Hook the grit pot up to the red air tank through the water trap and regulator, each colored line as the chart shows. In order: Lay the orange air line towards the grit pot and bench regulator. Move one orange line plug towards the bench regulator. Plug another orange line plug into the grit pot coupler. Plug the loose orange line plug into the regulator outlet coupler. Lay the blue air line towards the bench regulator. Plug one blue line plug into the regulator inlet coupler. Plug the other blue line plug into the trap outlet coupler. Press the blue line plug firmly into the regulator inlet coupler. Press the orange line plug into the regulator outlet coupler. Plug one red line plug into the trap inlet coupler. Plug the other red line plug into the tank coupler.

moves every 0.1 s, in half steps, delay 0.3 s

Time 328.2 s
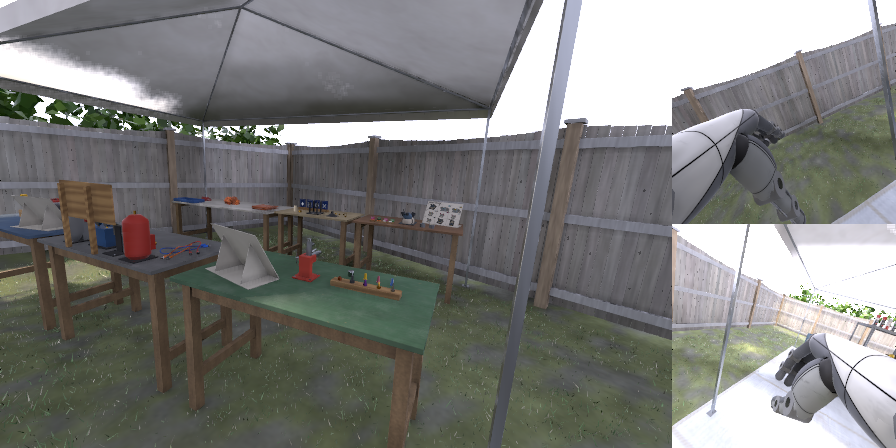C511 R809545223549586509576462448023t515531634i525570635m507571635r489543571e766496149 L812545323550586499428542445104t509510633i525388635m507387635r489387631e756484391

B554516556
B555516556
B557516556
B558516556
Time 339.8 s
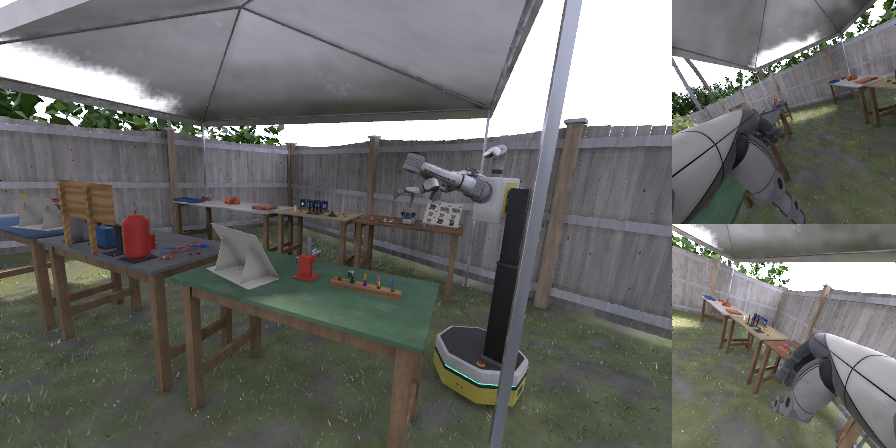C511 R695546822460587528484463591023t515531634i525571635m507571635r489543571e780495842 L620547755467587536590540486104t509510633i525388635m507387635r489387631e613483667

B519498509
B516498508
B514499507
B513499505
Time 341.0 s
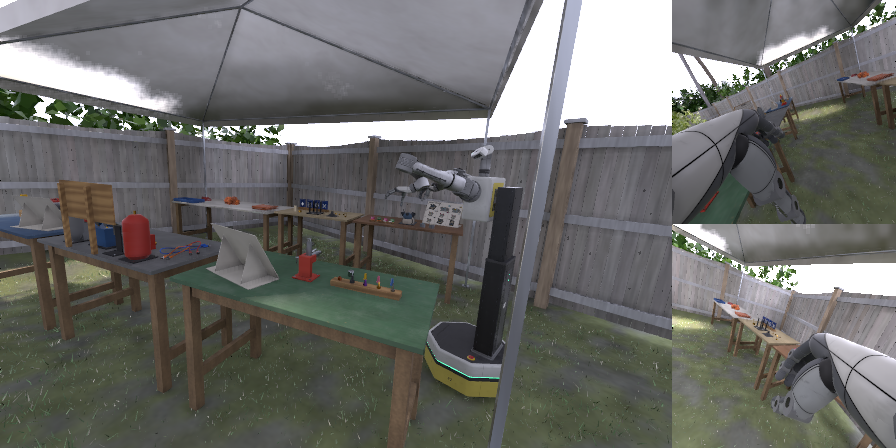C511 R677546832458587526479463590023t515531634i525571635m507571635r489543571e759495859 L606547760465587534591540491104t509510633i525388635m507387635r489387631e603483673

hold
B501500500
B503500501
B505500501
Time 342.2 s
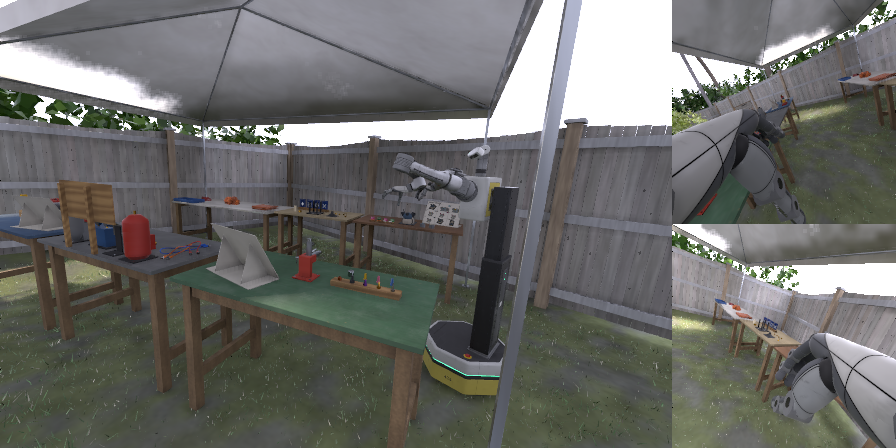C511 R671546836458587526478463590023t515531634i525571635m507571635r489543571e754495863 L601547764464587534591540492104t509510633i525388635m507387635r489387631e599483676

B523501504
B525501504
B527501505
B529501505
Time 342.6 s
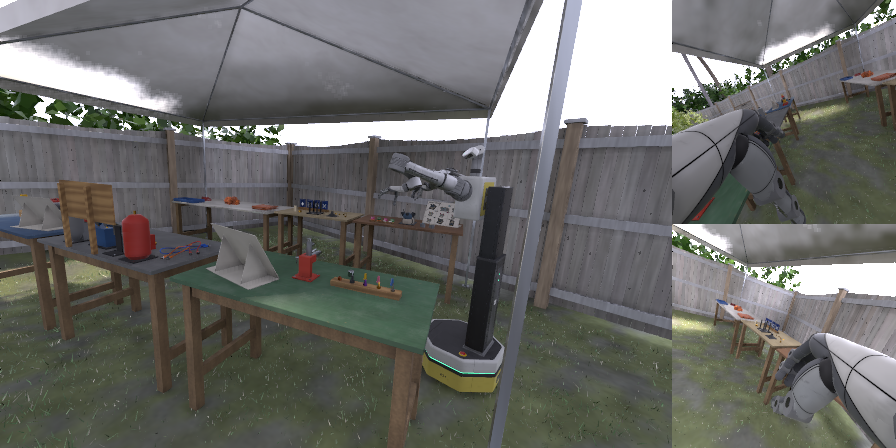C511 R663546841458587525477463590023t515531634i525571635m507571635r489543571e746495868 L594547768464587534591540493104t509510633i525388635m507387635r489387631e593483680

B531501505
B533501506
B534502506
B536502506
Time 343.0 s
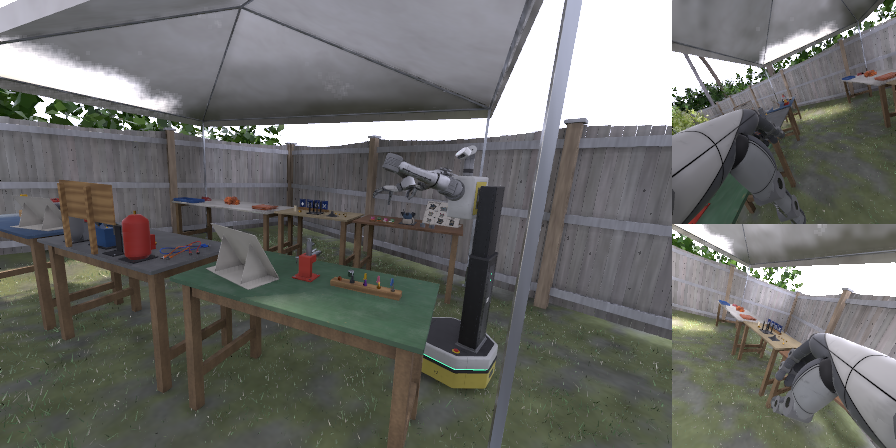C511 R652546847457587525476463590023t515531634i525571635m507571635r489543571e735495876 L584547774464587533591540494104t509510633i525388635m507387635r489387631e585483686

B537501507
B539501507
B541502507
B543502507
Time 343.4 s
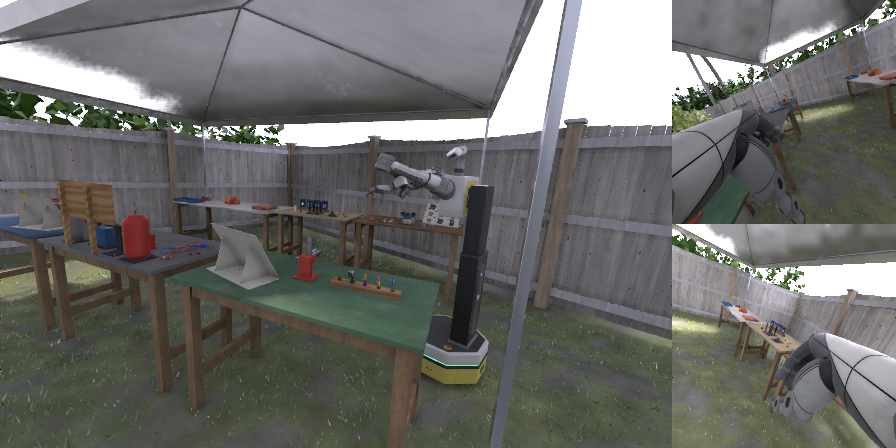C511 R638546856457587524474463589023t515531634i525571635m507571635r489543571e721495885 L572547781463587533591540496104t509510633i525388635m507387635r489387631e574483693

B544502508
B545502508
B546502508
B548502508
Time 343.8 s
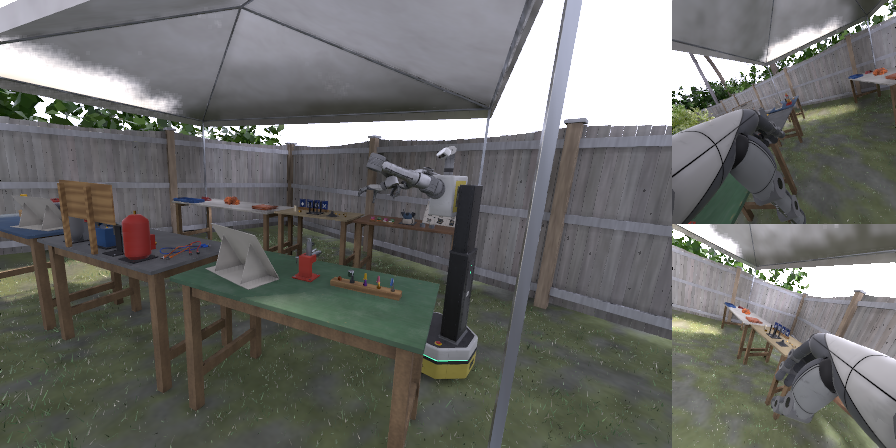C511 R622546865456587523472463589023t515531634i525571635m507571635r489543571e704495896 L557547789462587532591541498104t509510633i525388635m507387635r489387631e562483701

B549502509
B550502509
B551502509
B552503509
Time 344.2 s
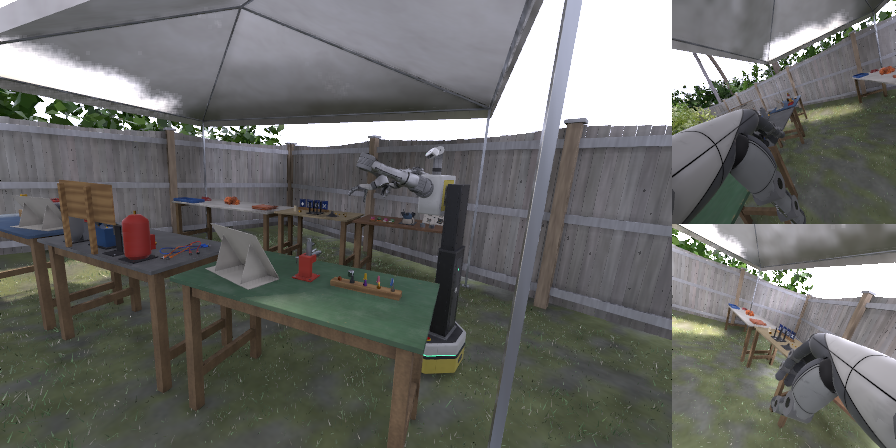C511 R603546875456587522470463588023t515531634i525571635m507571635r489543571e685495909 L540547797461587531591540500104t509510633i525388635m507387635r489387631e547483709

B553503509
B554502509
B555502510
B556503510
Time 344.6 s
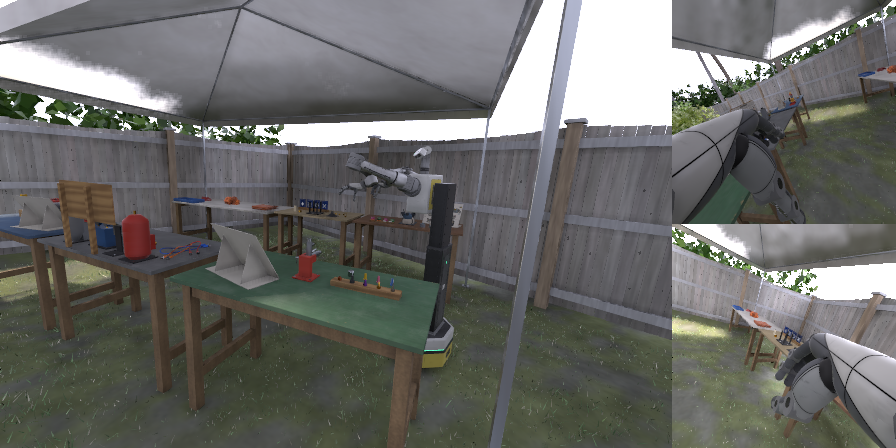C511 R582546886455587521468463587023t515531634i525571635m507571635r489543571e663495921 L521547807461587530591540503104t509510633i525388635m507387635r489387631e530483719

B556503510
B557502510
B558502510
B558503510
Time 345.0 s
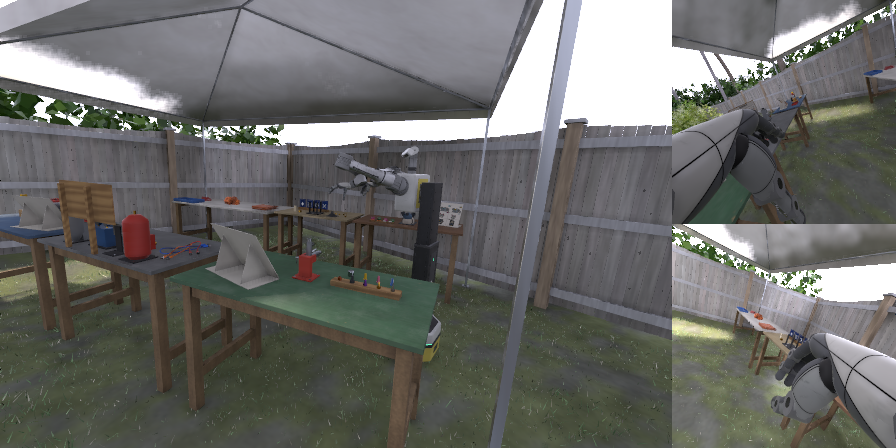C511 R559546897455587519465463586023t515531634i525571635m507571635r489543571e639495934 L500547816460587529591541505104t509510633i525388635m507387635r489387631e512483728

B558503510
B559503511
B559503511
B559503510
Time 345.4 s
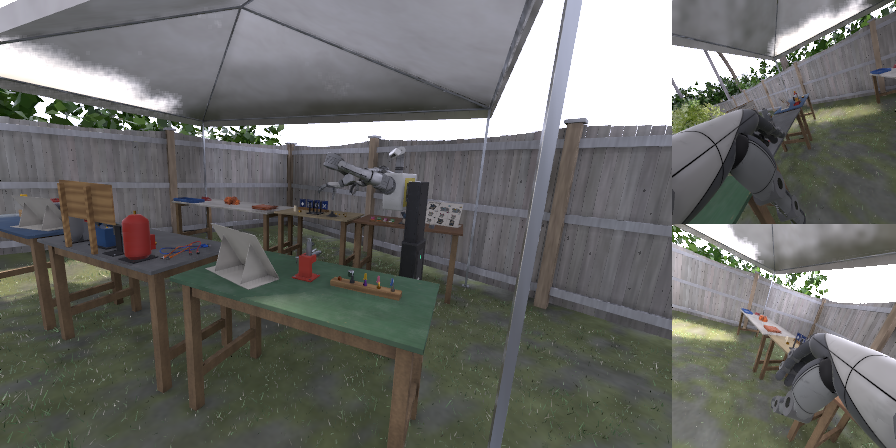C511 R534546908454587518463463585023t515531634i525571635m507571635r489543571e614495948 L478547825459587527591540508104t509510633i525388635m507387635r489387631e493483737

B560502510
B560502511
B559503511
B559503510
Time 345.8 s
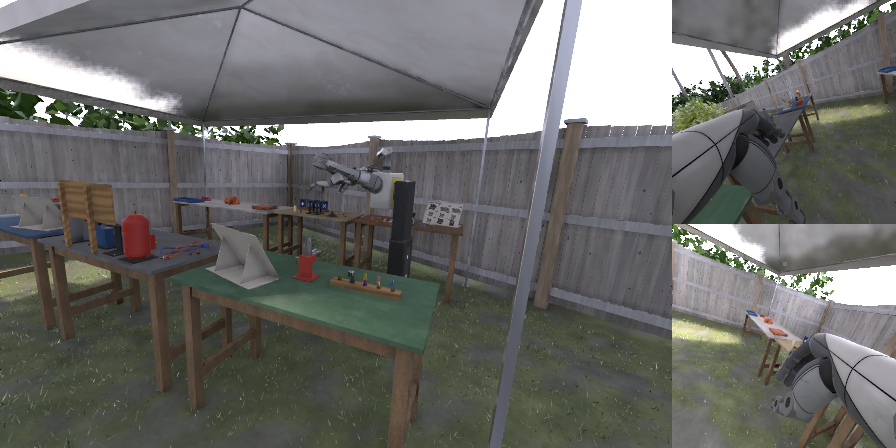C511 R509546918453587516460463584023t515531634i525571635m507571635r489543571e587495960 L455547833458587526591540511104t509510633i525388635m507387635r489387631e473483746

B559503510
B559503510
B559503510
B559502510
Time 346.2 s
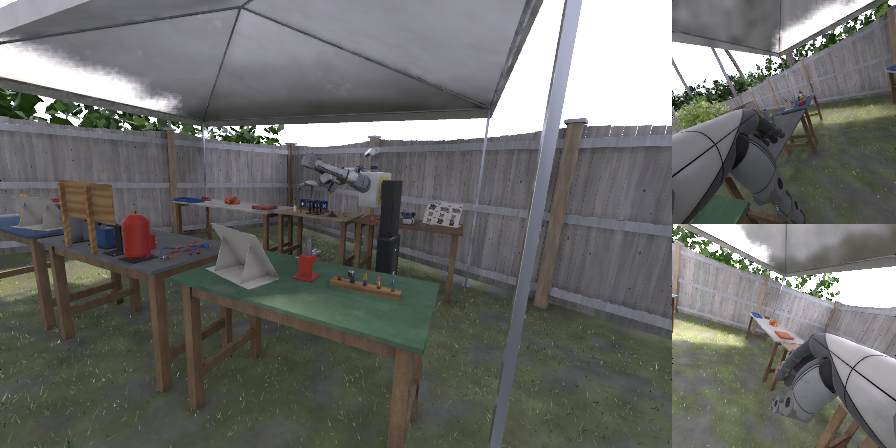C511 R483546927453587515457463582023t515531634i525571635m507571635r489543571e560495972 L432547841457587525590540514104t509510633i525388635m507387635r489387631e453483754

B557502510
B557503510
B556503510
B556502510
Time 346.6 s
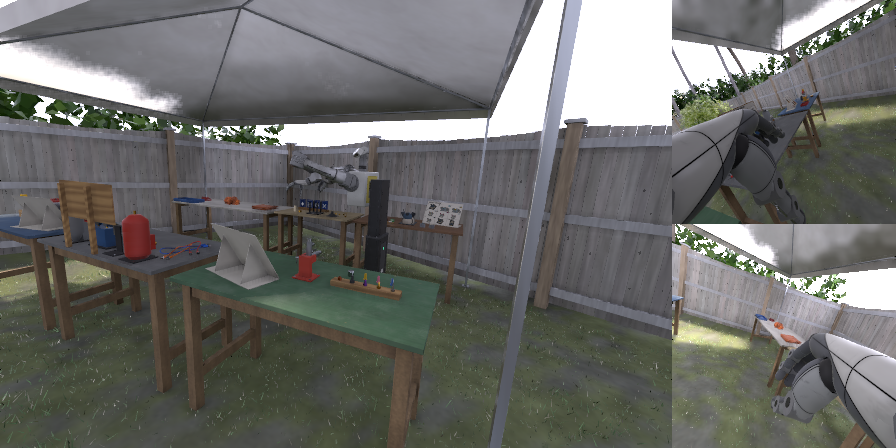C511 R457546936453587513455463581023t515531634i525571635m507571635r489543571e532495983 L409547848457587523590540517104t509510633i525388635m507387635r489387631e432483762

B555502510
B555503510
B554503509
B553502509
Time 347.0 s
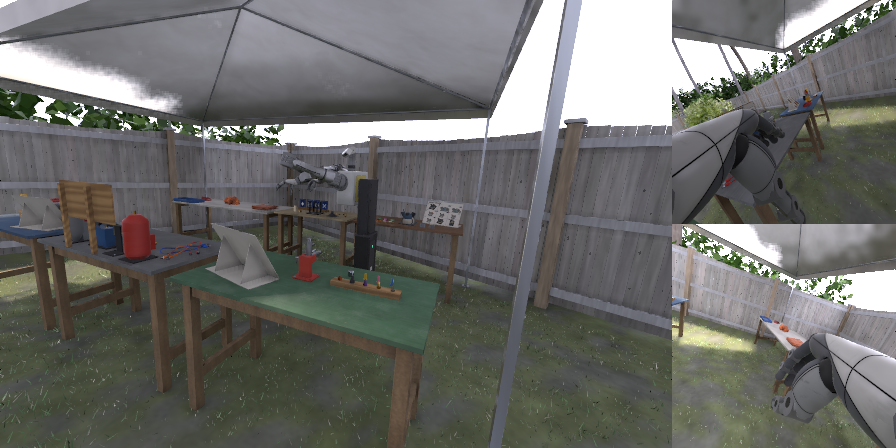C511 R432546943452587512452463580023t515531634i525571635m507571635r489543571e506495992 L387547853456587522589540519104t509510633i525388635m507387635r489387631e413483769

B551502509
B550502509
B549502509
B548502509
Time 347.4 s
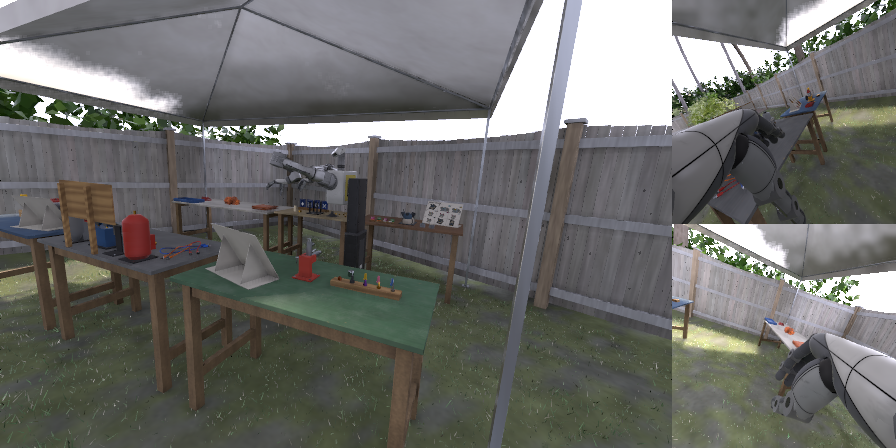C511 R408546949452587511450463578023t515531634i525571635m507571635r489543571e480495999 L365547859455587521589540522104t509510633i525388635m507387635r489387631e394483775

B547502508
B546502508
B545502508
B543502507
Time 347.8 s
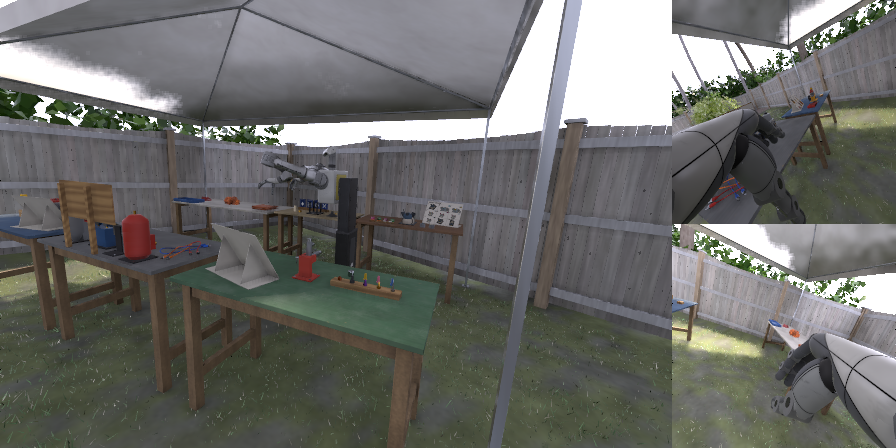C511 R386546954452587509448463577023t515531634i525571635m507571635r489543571e457495999 L346547862455587520588540524104t509510633i525388635m507387635r489387631e376483779

B541502507
B539502507
B538502507
B537501507
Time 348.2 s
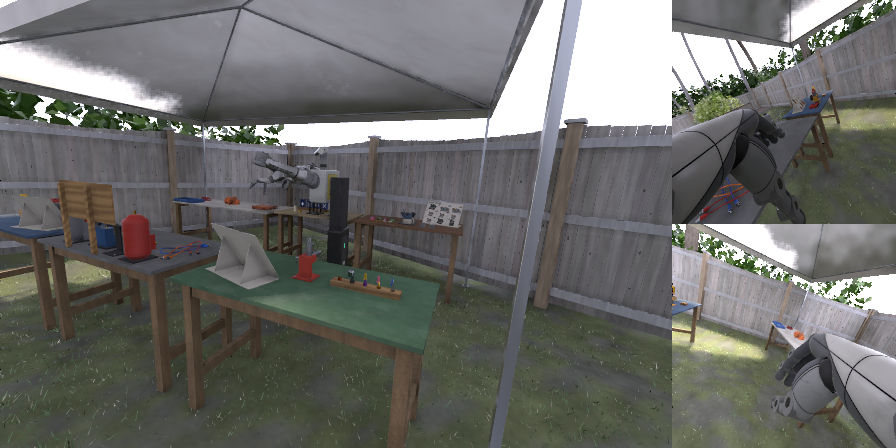C511 R366546959451587508446463576023t515531634i525571635m507571635r489543571e435495999 L328547866454587519588540526104t509510633i525388635m507387635r489387631e360483784

B535501506
B533501506
B531502505
B530501505
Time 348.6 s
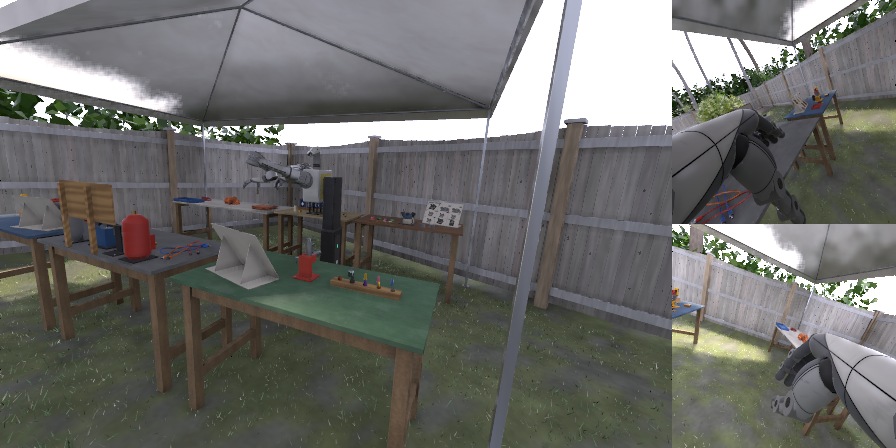C511 R349546962451587507445463575023t515531634i525571635m507571635r489543571e416495999 L313547868454587518587540528104t509510633i525388635m507387635r489387631e346483787

B528501505
B526501505
B524501504
B522501504
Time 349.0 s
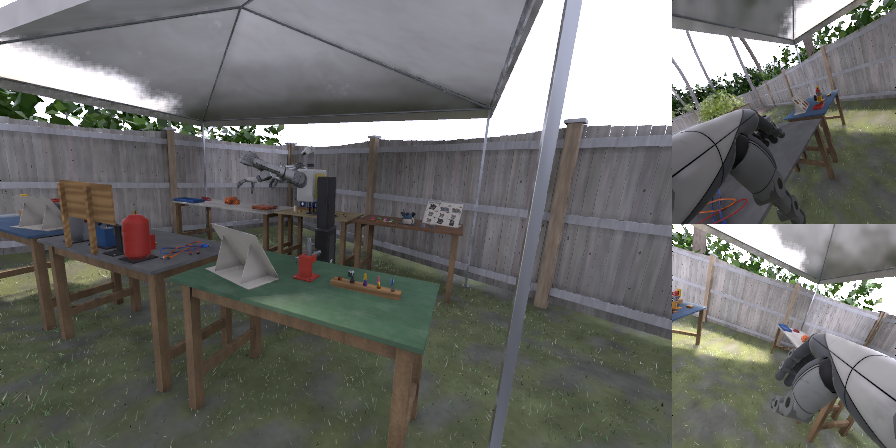C511 R335546964451587507444463574023t515531634i525571635m507571635r489543571e401495999 L300547870454587517587540529104t509510633i525388635m507387635r489387631e334483789

B520501504
B518501503
B516501502
B514500502
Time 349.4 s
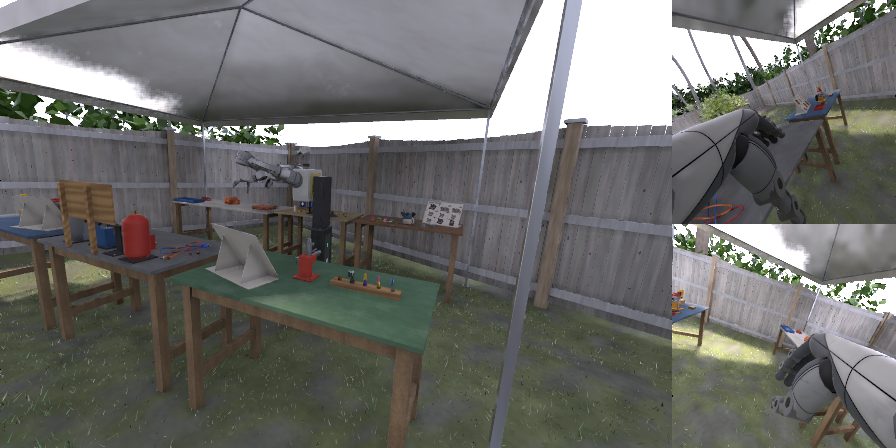C511 R324546966451587506443463573023t515531634i525571635m507571635r489543571e389495999 L291547871453587516586540531104t509510633i525388635m507387635r489387631e326483791

B512500502
B510500502
B508501502
B506501501
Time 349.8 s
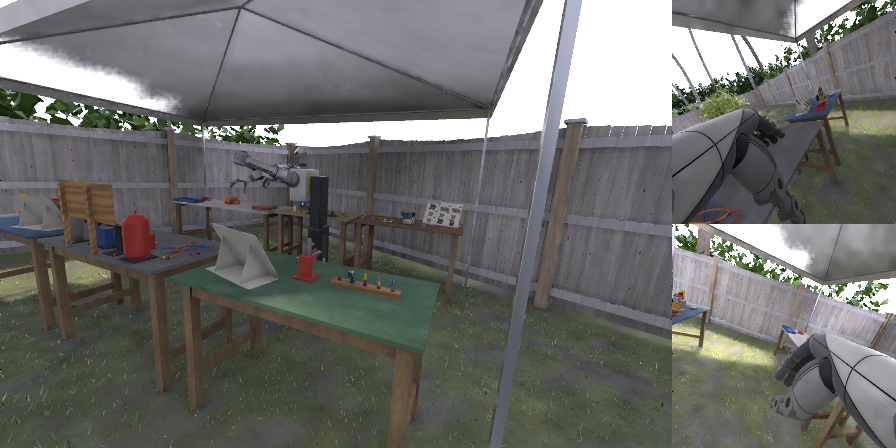C511 R318546967451587506442463573023t515531634i525571635m507571635r489543571e381495999 L285547872453587516586540531104t509510633i525388635m507387635r489387631e320483792

B504500501
hold
B502499502
B505499505
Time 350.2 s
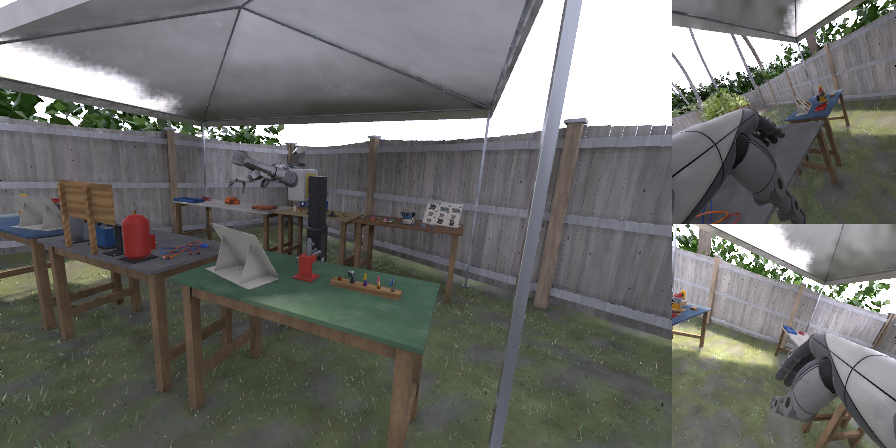C511 R314546967451587505442463572023t515531634i525571635m507571635r489543571e377495999 L282547872453587516586540532104t509510633i525388635m507387635r489387631e317483792

B508498509
B512496514
B516495518
B520494523
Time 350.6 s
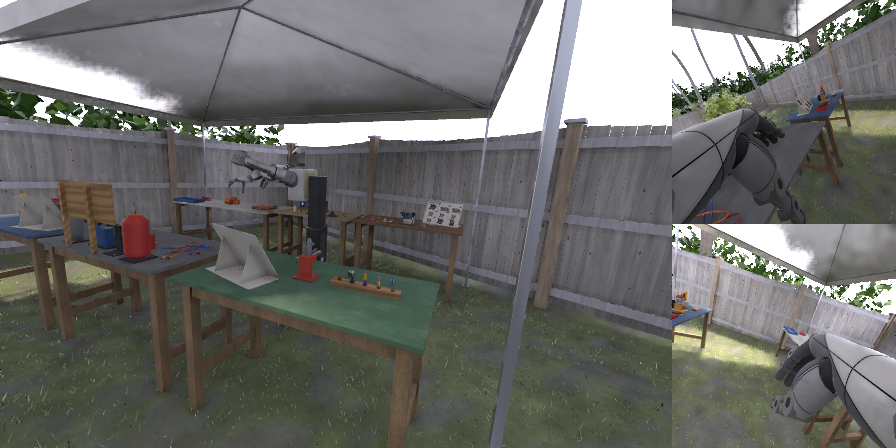C511 R312546967451587505441463572023t515531634i525571635m507571635r489543571e375495999 L281546871453587515585541533104t509510633i525388635m507387635r489387631e316483792

B523493527
B527492531
B531492535
B534491539
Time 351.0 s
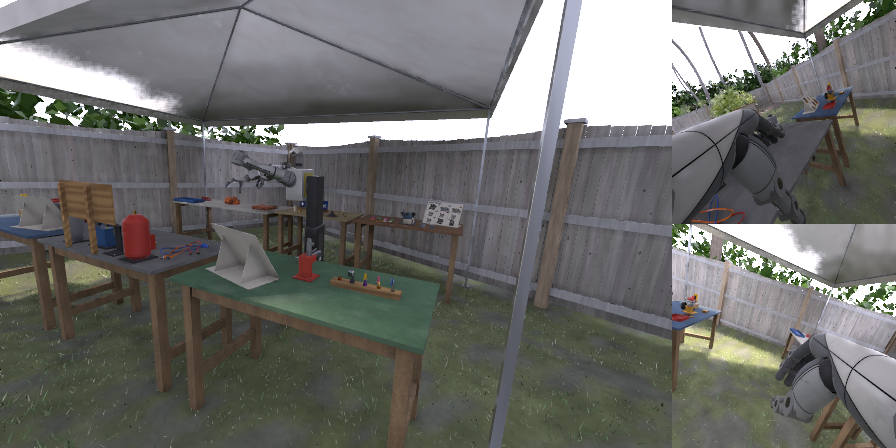C511 R301546964451587502437463568023t515531634i525571635m507571635r489543571e362495999 L275547867452587512583540538104t509510633i525388635m507387635r489387631e316483790

B537490542
B540489545
B542489548
B545488552
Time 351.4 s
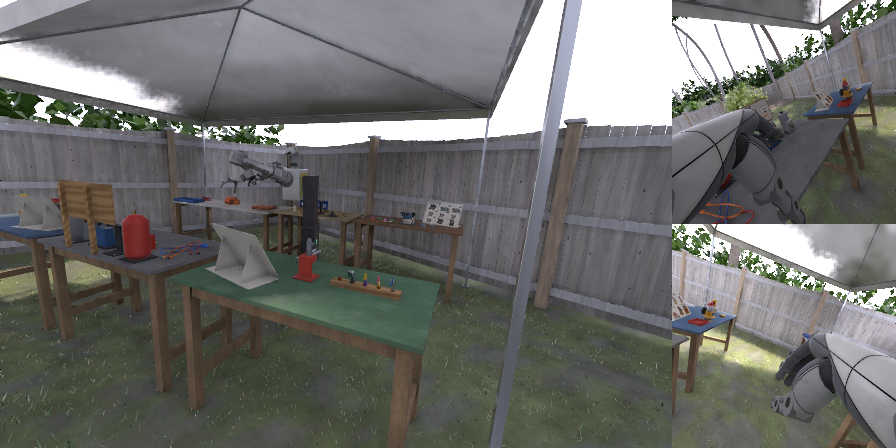C511 R282546956451587496430463561023t515531634i525571635m507571635r489543571e336495999 L267547857451587507579540546104t509510633i525388635m507387635r489387631e315483786

B548487554
B550487557
B552487559
B554486561
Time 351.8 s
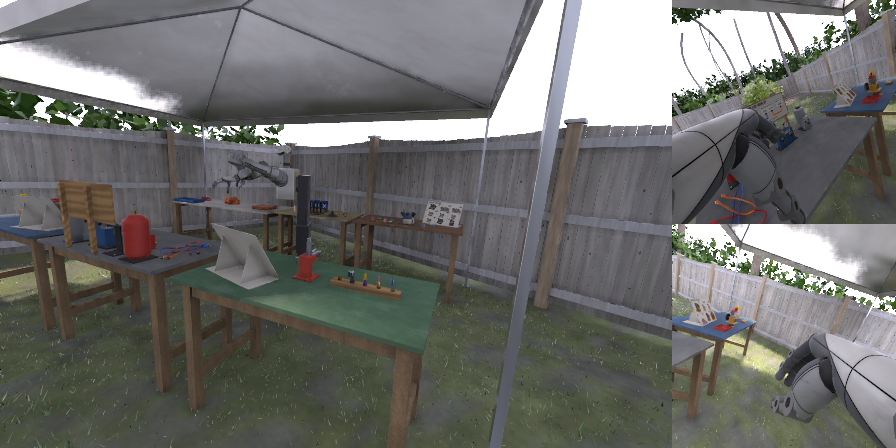C511 R257546943452587489422463550023t515531634i525571635m507571635r489543571e301495999 L257547843451587500571541558104t509510633i525388635m507387635r489387631e315483779

B555486563
B556486564
B557486565
B558486566
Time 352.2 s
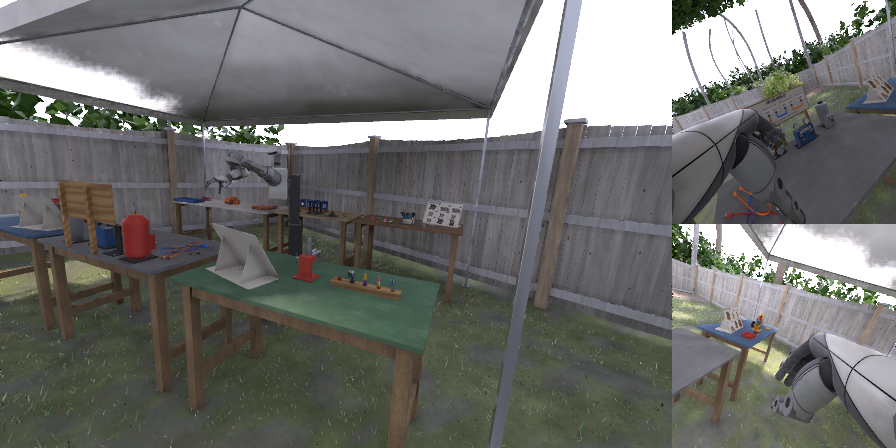C511 R229546923455587481414463535023t515531634i525571635m507571635r489543571e260495999 L247547824452587491560540569104t509510633i525388635m507387635r489387631e316483772

B558485566
B558485566
B559485566
B558486566
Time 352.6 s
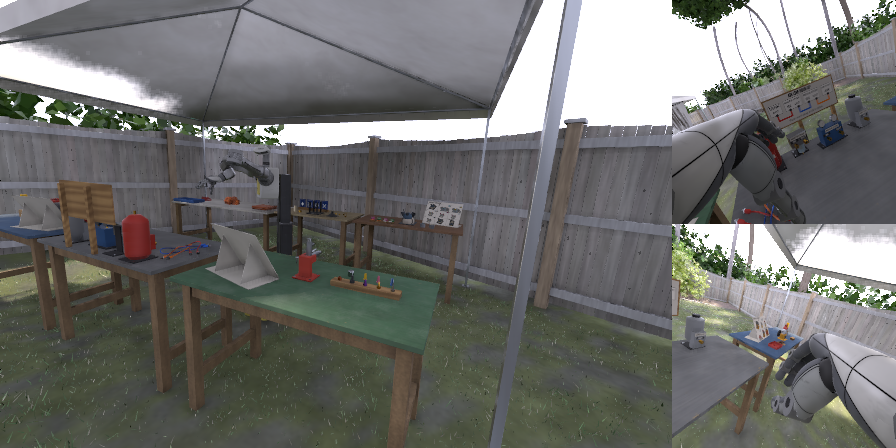C511 R204546895459587472409463517023t515531634i525571635m507571635r489543571e218495985 L242547802454587481545541580104t509510633i525388635m507387635r489387631e319483764

B557486565
B556486564
B555486562
B553486560
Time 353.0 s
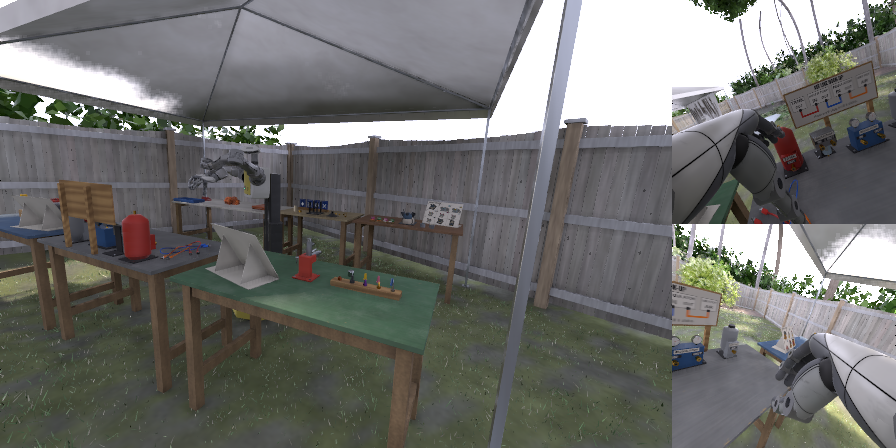C511 R185546863466587465407463499023t515531634i525571635m507571635r489543571e181495953 L240547779459587473528541587104t509510633i525388635m507387635r489387631e324483757

B552487559
B550487557
B547488554
B545488551
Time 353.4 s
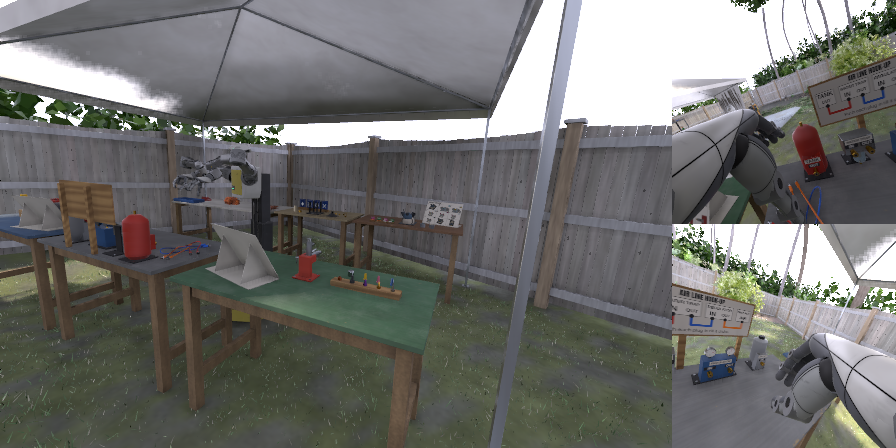C511 R173546829473587459409463482023t515531634i525571635m507571635r489543571e152495917 L243547757465587466511540591104t509510633i525388635m507387635r489387631e329483752

B543489549
B540489546
B537490542
B533491538
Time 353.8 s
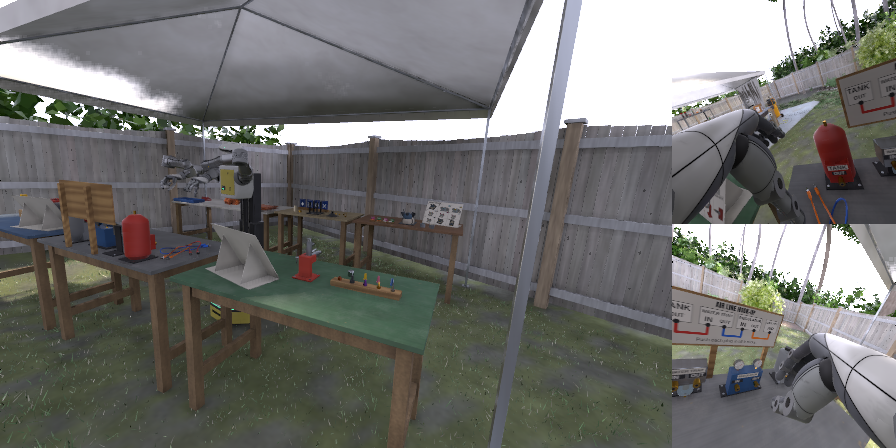C511 R168546799480587455413463467023t515531634i525571635m507571635r489543571e133495881 L248547739471587460497540591104t509510633i525388635m507387635r489387631e335483747

B530492535
B527492531
B523493527
B520494523
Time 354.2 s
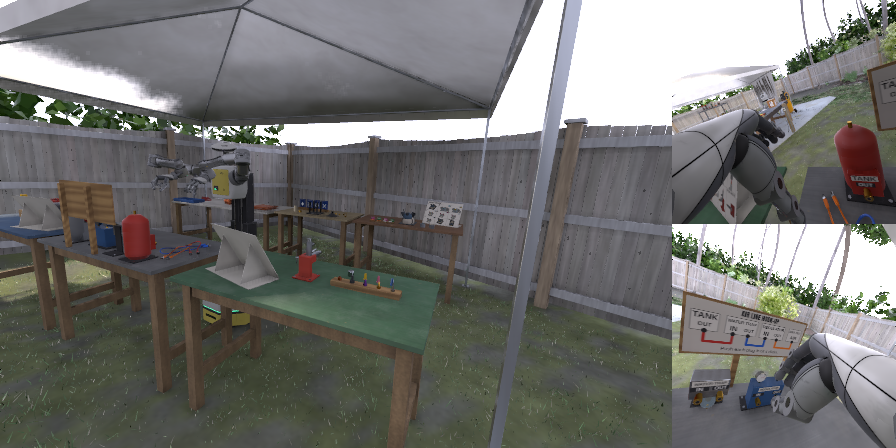C511 R168546776486587453418463457023t515531634i525571635m507571635r489543571e122495852 L255547726476587457486540590104t509510633i525388635m507387635r489387631e340483745

B516495518
B512496513
B508498509
B505499505
